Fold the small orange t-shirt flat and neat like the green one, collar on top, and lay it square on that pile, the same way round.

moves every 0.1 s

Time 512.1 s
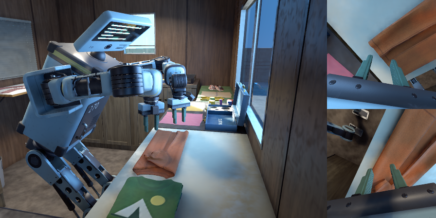C516 R488596500498600498585503552040e475528427 L521598535502600498415501448043e499531609

R507502534500482500500 L506502499499482501500e500497497
R507502534500482500500 L506502499499482501500
R506504533500483500500 L505502499499483501500
R506505532500484500500 L505504499499484501500
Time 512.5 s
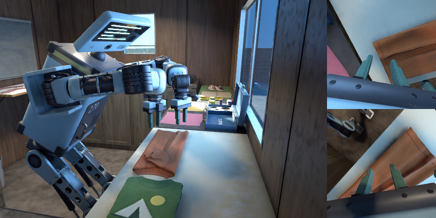C516 R491598515498600496568504573040e480529442 L524599534501600497432499427043e500530608

R507505531500484500500 L505505499499484501500
R506506529500484501500 L505505499500485501500
R505507527500485501500 L505506499500485501500
R505508524500486500500 L504507499499486501500
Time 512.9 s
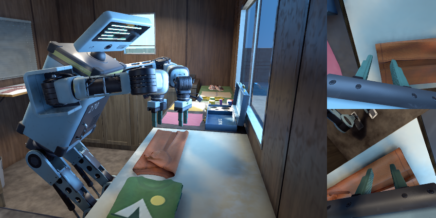C516 R493600528498600496549505587040e483533456 L526601534500600497451497413043e500532607

R505509522500487500500 L504508499499487501500
R504509519500488500500 L504508500499488501500
R504509516500489500500 L503508500500489500500
R503509513500490500500 L502507500500490500500
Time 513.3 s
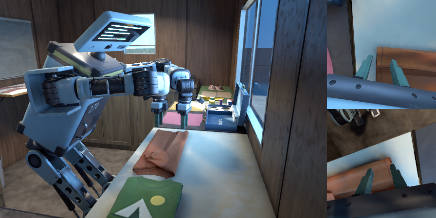C516 R495604535498600495533505594040e484536465 L527604533499600495466495406043e501534606

R502507509500491500500 L501506499499491501500
R501505505501493500500 L501504499499493501500
R500503502 L501502500500496500500
R500501500500499500500
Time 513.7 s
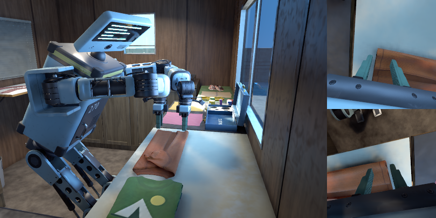C516 R496607539498600495522505598040e484538468 L528607533499600495479495402043e501535606

hold
hold
L499501500
R501502501 L499502499
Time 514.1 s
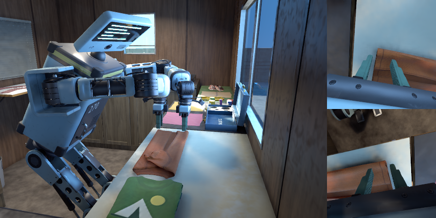C516 R496607539499600495521505598040e484538468 L528607533499600495479495402043e501535606

R501505501 L500504499
R501507501 L500506499
R501508501 L500509500
R501510501 L500510499
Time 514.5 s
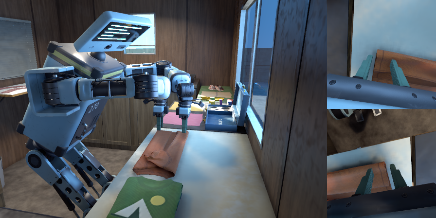C516 R497610539499600495521505598040e484540469 L528610533499600495479495402043e501536606

R501511501 L500510499
R500510500 L500510499e501503497
R500508500 L500508500e501502497
R501505500 L500505500e500502500
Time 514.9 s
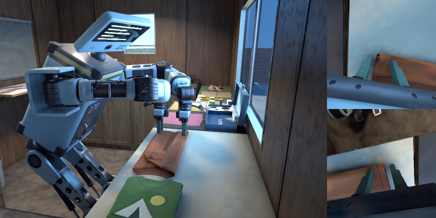C516 R497614539498600495521505598040e484542469 L528614533499600495479495402043e501538605

R501502501 L500503500
hold
R500501500
hold
R500501500500500500495 L500502500500500500494
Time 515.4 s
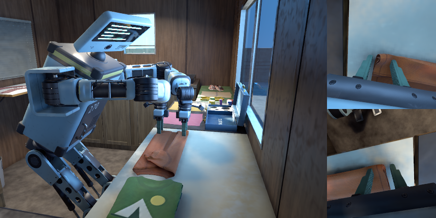C516 R497614540499600495521505598040e484543469 L528614532499600495479495402043e501538605

R500501499 L499502499
R500501498500500500495 L499502499501500500495
R500501497 L499502498
R500501497501500500495 L500502498501500500494
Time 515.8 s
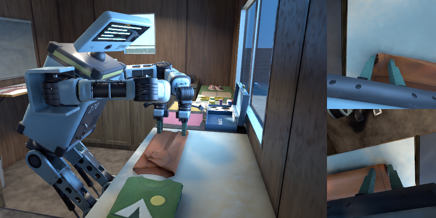C516 R497614539499600495521506598030e484543469 L527614532499600495479495402032e501538604

R500501496 L499502497
R500501497500500500494 L499502497500500500495
R500501497 L500502497
R499501497500500500495 L500503497500500500495
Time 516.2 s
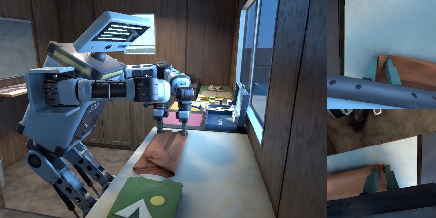C516 R497614538499600495521505598019e484542467 L527614530499600495479495402021e502538603

R499501496 L499502497
R500501497500500500496 L499502497500500501494
R500501497 L499503497
R499502497500500500497e500496498 L499503497501500500497
